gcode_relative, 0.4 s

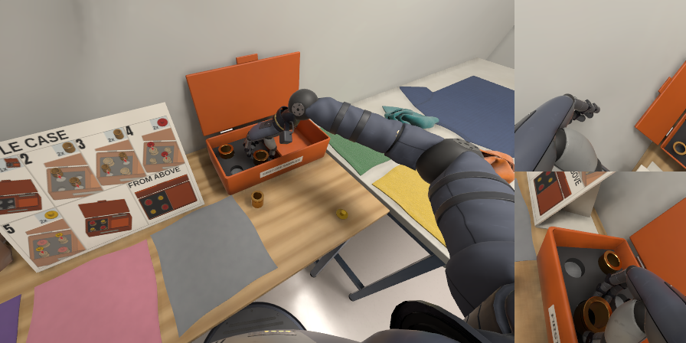R 578 -82 918, 0 0 -100, 43 90 0, 42, tips 15 14 124, 24 71 126, 6 71 125, -10 43 56, -22 42 51. L 600 114 1398, 0 0 -100, -100 0 0, 96, tips 15 12 123, 21 -106 124, 4 -106 125, -13 -107 122, -28 -104 102. Base. Head -8 50. Camera 127 -11 1385, 64 -9 -77, -14 -99 0

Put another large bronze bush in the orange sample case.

T1 G91 G1 X-0.8 Y0.0 Z-1.2 A0.0 B0.0 C0.0 S45.4
T1 M100 (thumb) -2.3 -24.7 3.6
T1 M100 (index) 1.9 13.7 2.6
T1 M100 (middle) -0.4 11.5 3.0
